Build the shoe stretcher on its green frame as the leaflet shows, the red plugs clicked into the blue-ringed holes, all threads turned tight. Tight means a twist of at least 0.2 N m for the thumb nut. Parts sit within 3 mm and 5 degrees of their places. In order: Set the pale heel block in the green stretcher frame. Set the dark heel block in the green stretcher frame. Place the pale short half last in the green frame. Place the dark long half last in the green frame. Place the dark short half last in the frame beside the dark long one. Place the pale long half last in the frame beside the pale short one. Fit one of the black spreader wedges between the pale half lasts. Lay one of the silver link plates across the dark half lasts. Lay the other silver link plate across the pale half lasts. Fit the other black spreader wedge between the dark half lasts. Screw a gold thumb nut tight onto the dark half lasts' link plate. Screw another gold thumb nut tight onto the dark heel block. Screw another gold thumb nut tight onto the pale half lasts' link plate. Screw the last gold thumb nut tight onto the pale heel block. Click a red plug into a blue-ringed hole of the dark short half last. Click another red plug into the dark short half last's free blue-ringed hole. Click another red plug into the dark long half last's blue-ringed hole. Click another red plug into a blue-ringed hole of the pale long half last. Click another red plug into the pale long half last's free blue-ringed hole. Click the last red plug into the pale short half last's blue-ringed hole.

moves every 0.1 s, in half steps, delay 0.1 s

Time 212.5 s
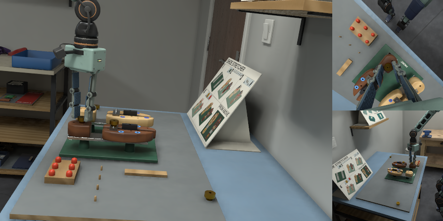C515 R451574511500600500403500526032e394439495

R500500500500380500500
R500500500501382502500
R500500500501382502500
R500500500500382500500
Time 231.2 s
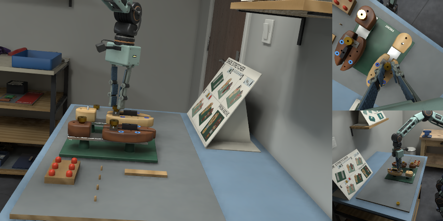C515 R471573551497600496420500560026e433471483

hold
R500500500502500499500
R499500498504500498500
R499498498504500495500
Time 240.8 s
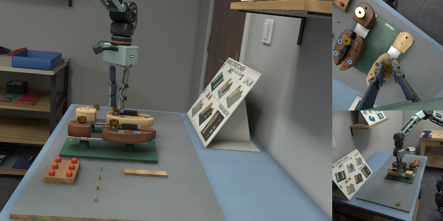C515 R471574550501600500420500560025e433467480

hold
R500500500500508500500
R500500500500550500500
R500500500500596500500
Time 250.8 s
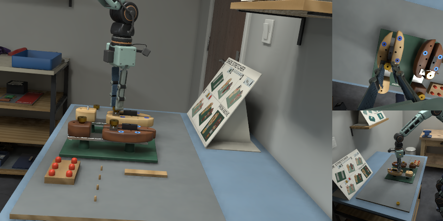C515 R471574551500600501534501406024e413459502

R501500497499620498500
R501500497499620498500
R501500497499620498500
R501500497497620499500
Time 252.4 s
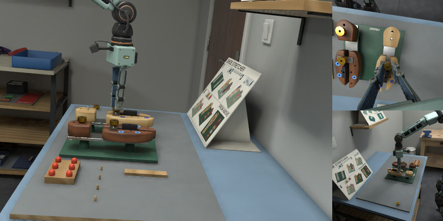C515 R470574551500600501454499589024e398465520

R504500498499500498510
R502500499499500498507
R501500497
hold
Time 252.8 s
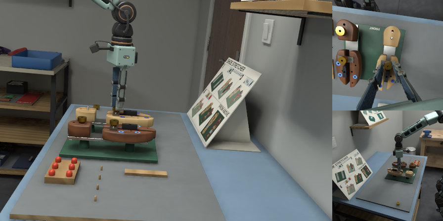C515 R471574550501600501454500589032e397465520

R500500500498494501500
R501500502498474501500
R500500500500448500500
R498500501501418502500e508488486
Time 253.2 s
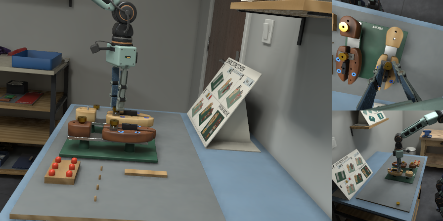C515 R471574550501600500437500578032e398465519

R498500501501394502500
R500502500500382500500
R500500500500380500500
R500498500500380500500
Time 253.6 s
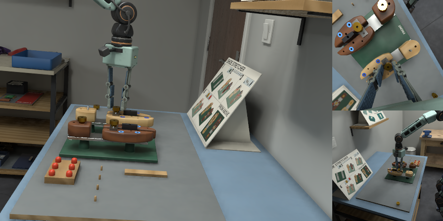C515 R471574550501600500400501505032e402462514

R500500500500382500500
R500500500501382502500
R500500500501380502500
R500500500500382500500
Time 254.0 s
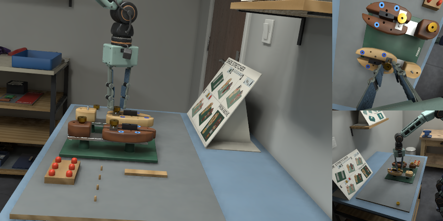C515 R471574550501600501434501425032e407459508

R500500500500382500500
R500500500500382500500
R500500500500382500500
R498500501498382501500
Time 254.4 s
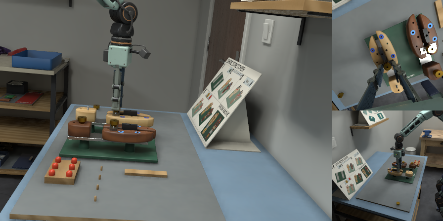C515 R471574550501600501516500401032e412458503

R500500500499380503500
R500500500501380502500
R500500500501382502500
R500500500500382500500
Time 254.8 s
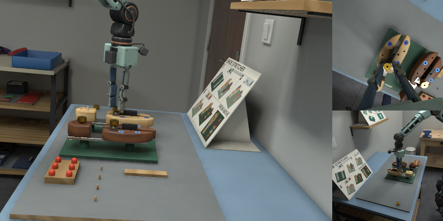C515 R471574550500600500587500451032e418459497

R500502500500382500500
R500500500500382500500
R500500500500380500500
R499500498501380502500
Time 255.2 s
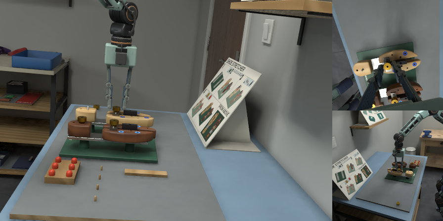C515 R471574550501600500593499537032e422460491

R499502498501380502500e518510479
R500500500500382500500
R499500503500382500500
R500500500500382500500
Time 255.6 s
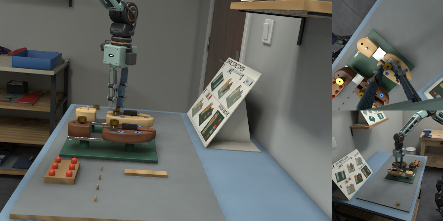C515 R470574550501600500529500596032e427462487

R502500499500386500500
R500500500500410500500
R498500501501438502500
R498500501501464502500
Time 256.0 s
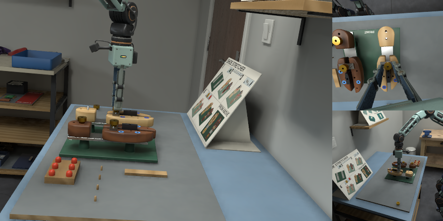C515 R471574550500600500462500592032e430465483

R500500500500482500481
R500500500500492500500
R500500500
hold
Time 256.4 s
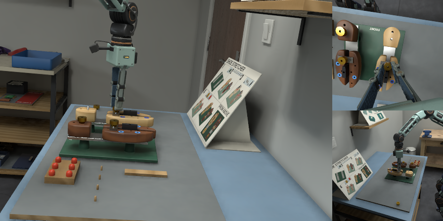C515 R471574550500600500454500589025e431466482

hold
hold
R500500500500508500500
R500500500500550500500
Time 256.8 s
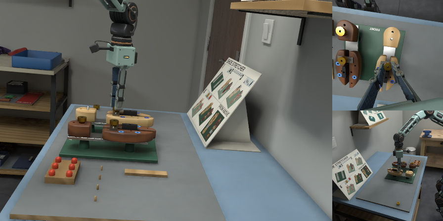C515 R471574550500600500456500590024e431465482

R500500500500594500500
R500500500500612500500
R502500499499616498500
R502500499499616498500
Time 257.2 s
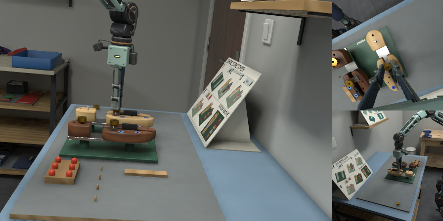C515 R471574550500600501531499595024e427462487

R502500499499616498500
R501500497499616498500
R501500497499616498500
R501500497500618500500
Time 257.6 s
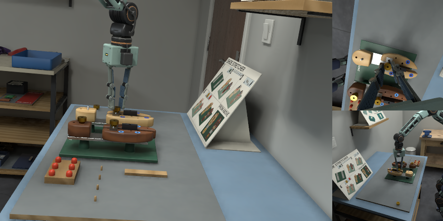C515 R471574551500600501593499537024e422460492

R501500497498616501500
R501500497497616499500
R501500497497616499500
R501500497498616501500
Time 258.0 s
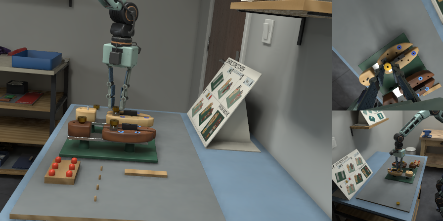C515 R471574551500600501588500452024e417459497

R501500497500616500500
R499500498499616498500
R499500498497616499500
R499500498498616501500
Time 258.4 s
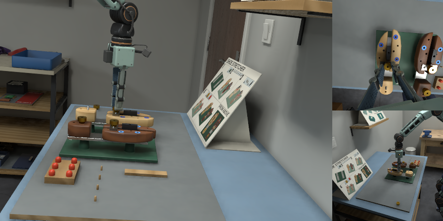C515 R471574551500600501519501402024e412459503

R499500498500616500500
R499500498499616498500
R499500498497616499500
R499500498497618499500
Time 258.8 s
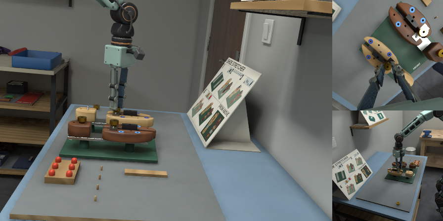C515 R471574551500600501437501422024e408460508

R499500498498614501500
R502500499498594501500
R502500499497572499500
R502500499499560498500
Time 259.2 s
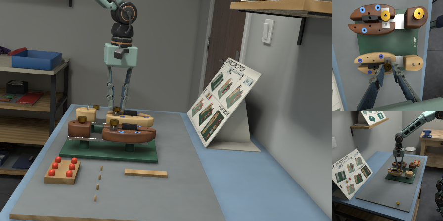C515 R470574551500600501402500482024e404461513

R502500499500550500500
R502500499500542500500
R502500499499534498500
R501500502499524498500
